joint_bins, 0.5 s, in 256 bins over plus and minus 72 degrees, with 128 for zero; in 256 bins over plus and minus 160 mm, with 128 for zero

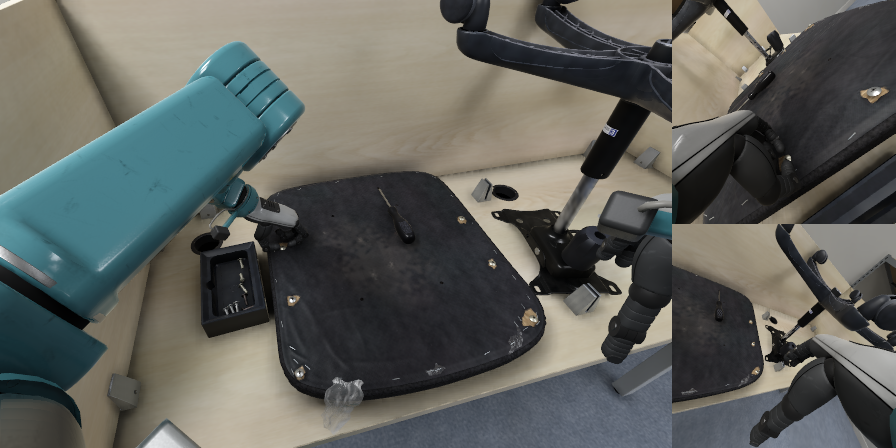R joints 116 33 -85 128 -106 96 -86, 426 -86 345, 0 0 -100, 100 0 0, 96, tips 15 -12 123, 21 106 124, 4 106 125. L joints 106 4 138 85 108 69 40, 506 389 66, 0 -1 -100, -75 66 -1, 6, tips 18 -32 106, 18 -63 108, 7 -43 74. Torso joints 286. Camera 147 42 596, 62 37 -68, 51 -86 0

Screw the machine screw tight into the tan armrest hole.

128 128 128 128 128 128 128 255 128 128 128 128 128 128 128 128 128 128 127 128 129 129 127 128 8 128 128 128 129 135 127 128 128 128 128
